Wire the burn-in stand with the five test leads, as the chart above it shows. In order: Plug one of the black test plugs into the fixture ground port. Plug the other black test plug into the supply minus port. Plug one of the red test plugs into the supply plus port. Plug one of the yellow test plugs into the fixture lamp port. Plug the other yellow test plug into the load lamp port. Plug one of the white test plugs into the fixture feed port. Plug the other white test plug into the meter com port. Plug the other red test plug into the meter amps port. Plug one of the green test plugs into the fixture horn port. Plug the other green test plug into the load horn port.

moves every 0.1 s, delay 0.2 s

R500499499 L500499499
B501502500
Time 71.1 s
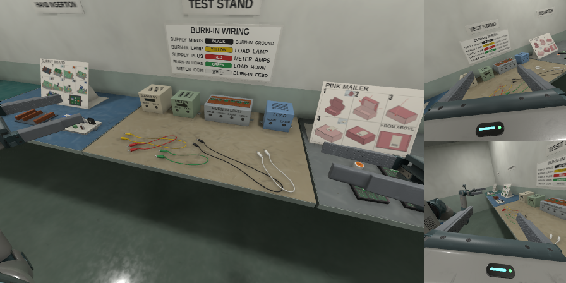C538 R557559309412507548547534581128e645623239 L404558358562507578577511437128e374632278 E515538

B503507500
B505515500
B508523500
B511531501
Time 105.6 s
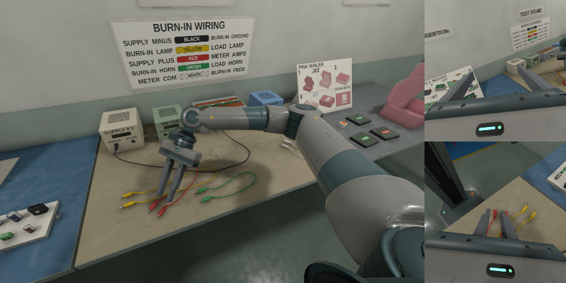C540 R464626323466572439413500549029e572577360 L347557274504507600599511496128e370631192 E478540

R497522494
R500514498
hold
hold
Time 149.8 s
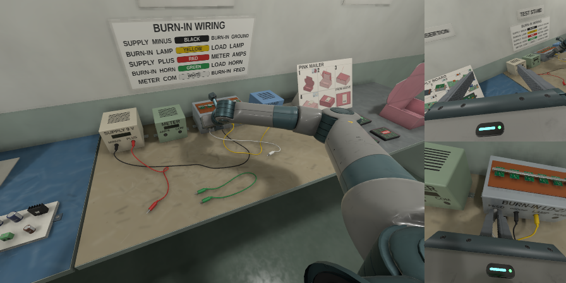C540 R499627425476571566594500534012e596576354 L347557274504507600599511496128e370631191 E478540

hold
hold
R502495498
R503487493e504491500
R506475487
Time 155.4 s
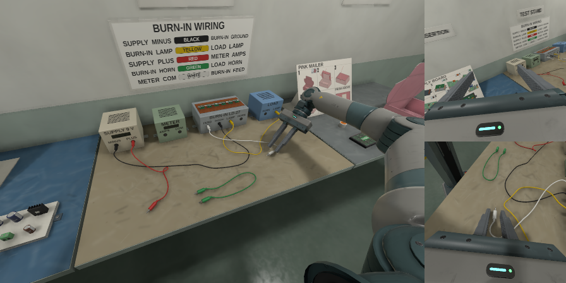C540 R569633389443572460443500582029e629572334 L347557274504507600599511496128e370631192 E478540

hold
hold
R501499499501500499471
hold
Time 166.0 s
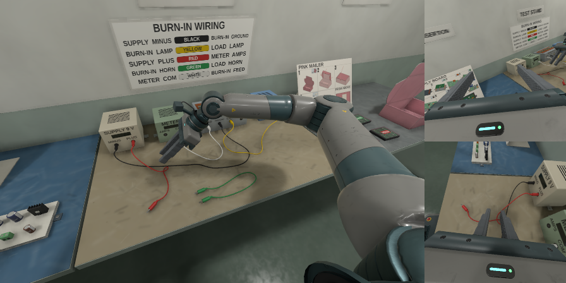C540 R457614356432572485478500597029e588568358 L347557274504507600599511496128e370631192 E478540

R499501469500474501500
R499501470500474500500
R500501470500474500500
R500500470500475500500
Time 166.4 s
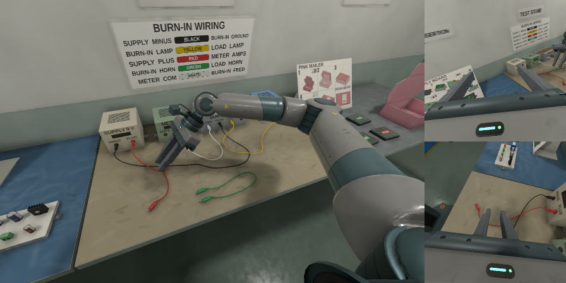C540 R457614346439572466451500587029e583571359 L347557274504507600599511496128e370631192 E478540

R500502470500475500500e473505504
R501503472500476500500e470503504
R501505474500478500500
R501508477500480500500
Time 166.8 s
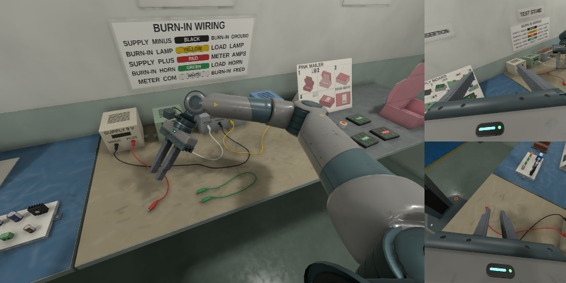C540 R456615337451572451429499570029e575574360 L347557274504507600599511496128e370631192 E478540

R501514482500485500500
R501519487500489500500
R501520493
R501518496500497500500
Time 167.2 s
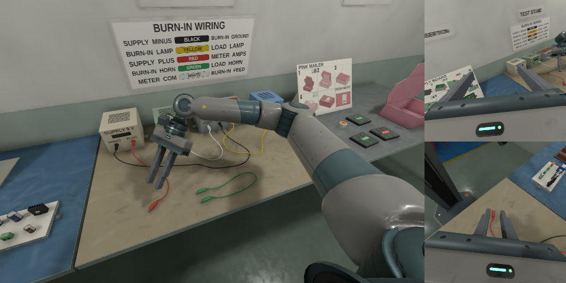C540 R456618330463572441415500553029e567575361 L347557274504507600599511496128e370631192 E478540

R502512499
hold
hold
hold
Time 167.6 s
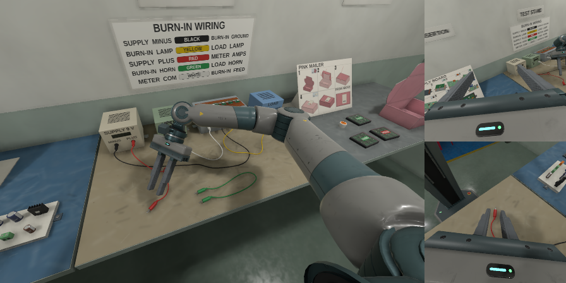C540 R456624329465572440413500550029e564579361 L347557274504507600599511496128e370631192 E478540

R501499499
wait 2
R497507495
R494515490
R491525486500499500500
R491528485
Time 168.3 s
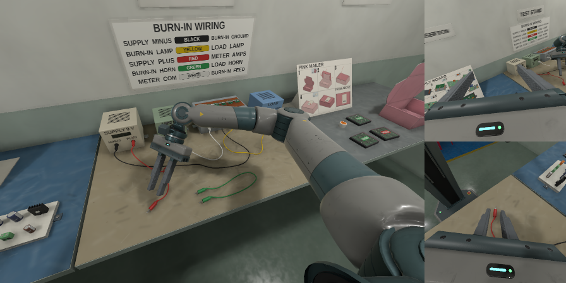C540 R456624328465572440413500550029e564580361 L347557274504507600599511496128e370631192 E478540

R494527489
R497522494
R500514498
hold
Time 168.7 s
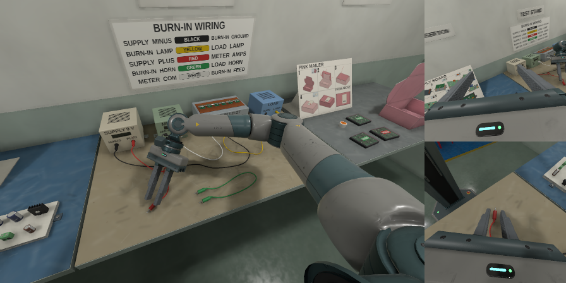C540 R453633324466572440413500549029e561585359 L347557274504507600599511496128e370631192 E478540

hold
hold
R501499499500500500471
hold
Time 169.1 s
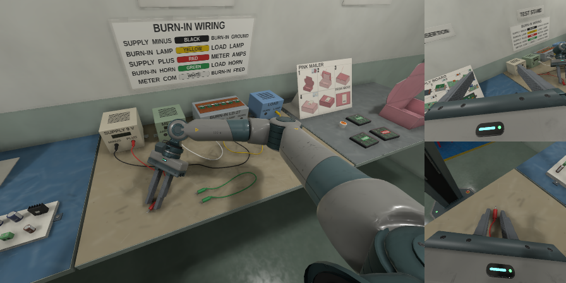C540 R453636324466572440413500549029e561587359 L347557274504507600599511496128e370631192 E478540

hold
hold
hold
hold
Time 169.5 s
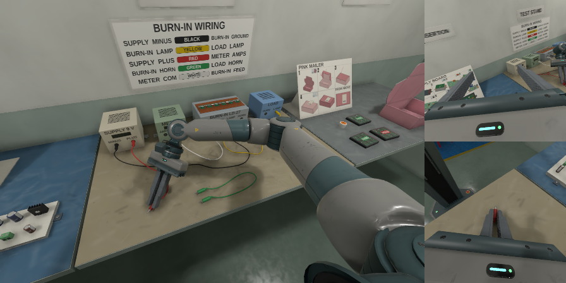C540 R453636324466572440413500549011e561587359 L347557274504507600599511496128e370631192 E478540

R501489500
R501478500
R501464501500502500500e501479505
R500456503500504500500e504474506
R499458509500511500500
R499466516500517500500
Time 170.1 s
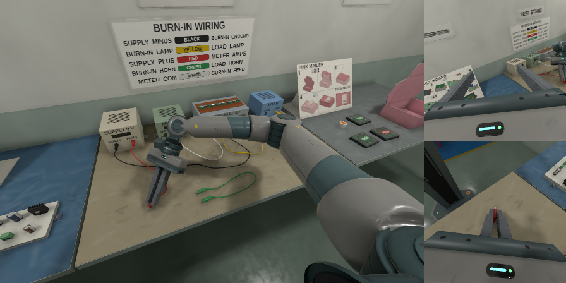C540 R453631324466572440413500549011e561584360 L347557274504507600599511496128e370631192 E478540

R499479521499522500500
R498489523499524501500
R498496524500525501500
R498498524500526501500
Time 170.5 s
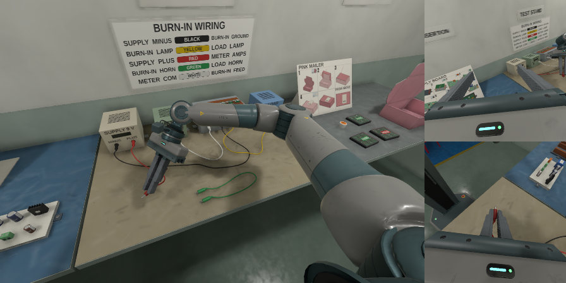C540 R452620328457573446422500562011e566576361 L347557274504507600599511496128e370631192 E478540

R499498525500526500500
R499498525500526500500
R499498526500526500500
R500499525501525500500
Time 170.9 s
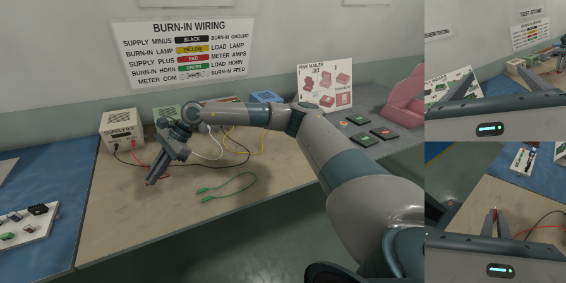C540 R451619336443572460443500582011e574575360 L347557274504507600599511496128e370631192 E478540

R501499525501525501500e514490498
R501498526501525501500e511489499
R501498526500526501500e508492499
R501499526500526500500
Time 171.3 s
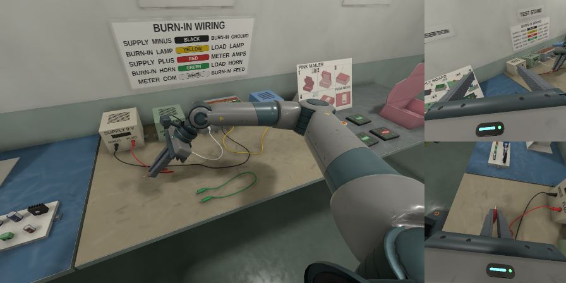C540 R451619345435572478468500595011e580572360 L347557274504507600599511496128e370631192 E478540

R501498526500526500500
R502498525500526500500
R502498525500526500500
R503499525500526500500
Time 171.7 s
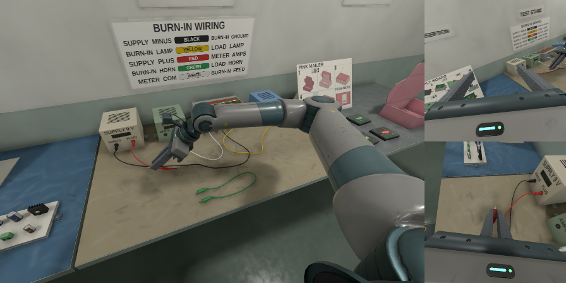C540 R450619353431572498497500600011e582570359 L347557274504507600599511496128e370631192 E478540

R503499526500526500500
R503499526500526500500
R504498526501526501500
R504498525501526501500
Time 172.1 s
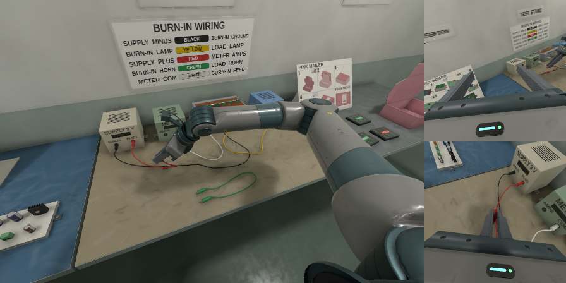C540 R451619362433573517525500597011e580572360 L347557274504507600599511496128e370631192 E478540

R505498525501526500500e480504503
R505498525500526500500
R505498525500526500500
R505499525500526500500
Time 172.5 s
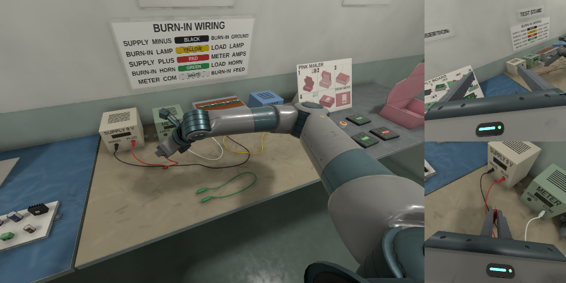C540 R452618370441572536552500585011e575575360 L347557274504507600599511496128e370631192 E478540

R505499524501526500500
R506499524501526500500
R505500525501526500500
R504503526500524500500
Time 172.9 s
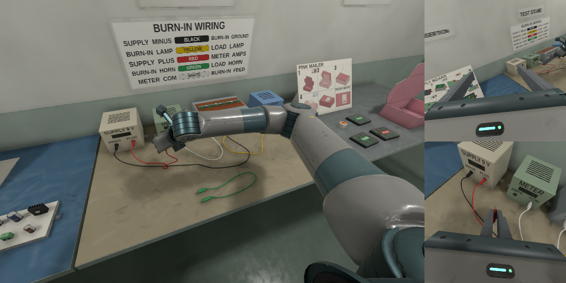C540 R453618378454573551574501567011e567576361 L347557274504507600599511496128e370631192 E478540

R501509530500521500500e472503500
R499515534501518500500
R496519533
R494519529501506500500
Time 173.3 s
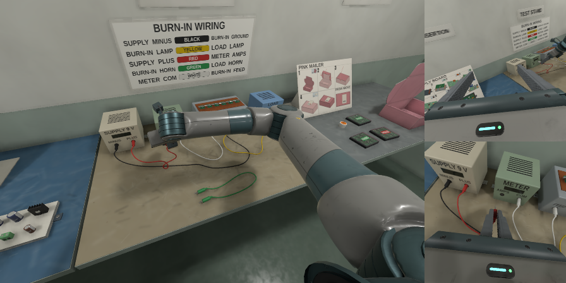C540 R454620387469573561590501544011e558578361 L347557274504507600599511496128e370631192 E478540

R494515523
R495509517
R497503510
hold
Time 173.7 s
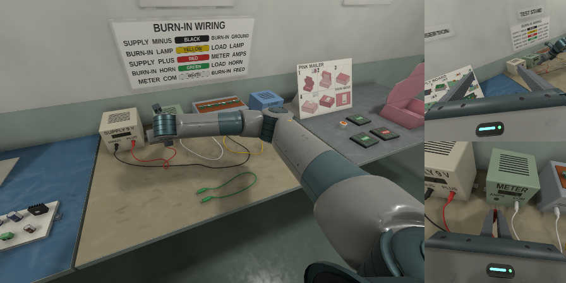C540 R452626397476572565594500535011e553580361 L347557274504507600599511496128e370631192 E478540

hold
hold
hold
hold
hold
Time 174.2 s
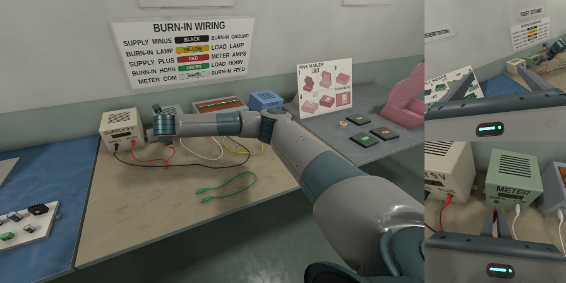C540 R451627400476572565594500535011e552580360 L347557274504507600599511496128e370631192 E478540

R500498504
R498498509
R497498512
R497499513
R496499512
R497499513
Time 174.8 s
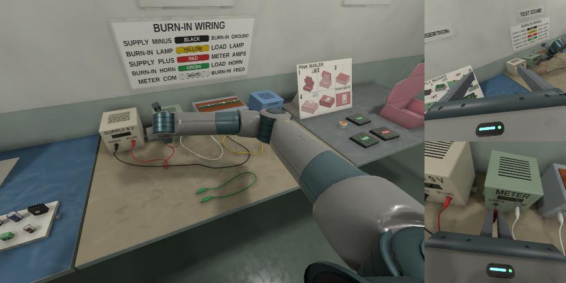C540 R450627403476572565594500535011e552580360 L347557274504507600599511496128e370631192 E478540

R496499513
R496499514
R497499511
hold
